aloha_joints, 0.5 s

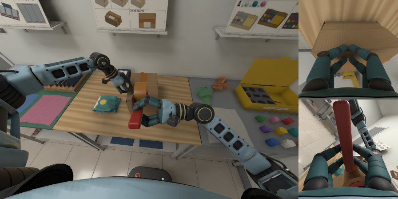R joints 20 37 -40 133 101 -41 -12, 312 70 334, -5 100 -2, 58 5 81, 15, tips 18 -17 130, 19 14 131, -19 17 131, -19 -14 130. L joints 94 53 -101 95 -77 60 44, 539 177 203, 17 -38 -91, 98 14 13, 4, tips 18 10 131, 19 -10 131, -19 -10 132, -19 10 131. Torso joints 767. Base. Head 6 52. Camera 125 8 641, 62 6 -78, 10 -99 0
[1.641, 0.928, -1.758, 1.657, -1.341, 1.048, 0.772, 0.03, 0.018, 0.010, 0.131, 0.019, -0.010, 0.131, -0.019, -0.010, 0.132, -0.019, 0.010, 0.131, 0.344, 0.648, -0.703, 2.316, 1.759, -0.717, -0.210, 0.14, 0.018, -0.017, 0.130, 0.019, 0.014, 0.131, -0.019, 0.017, 0.131, -0.019, -0.014, 0.130, 0.767, 0.000, 0.000, 0.000, 0.100, 0.900]

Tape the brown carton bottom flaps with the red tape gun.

[1.637, 0.919, -1.764, 1.651, -1.351, 1.044, 0.778, 0.04, 0.018, 0.010, 0.131, 0.019, -0.010, 0.131, -0.019, -0.014, 0.134, -0.019, 0.010, 0.132, 0.351, 0.659, -0.708, 2.336, 1.747, -0.707, -0.140, 0.00, 0.019, 0.008, 0.119, 0.018, -0.021, 0.108, -0.020, -0.023, 0.104, -0.020, 0.020, 0.107, 0.766, 0.000, 0.000, -0.001, 0.100, 0.900]
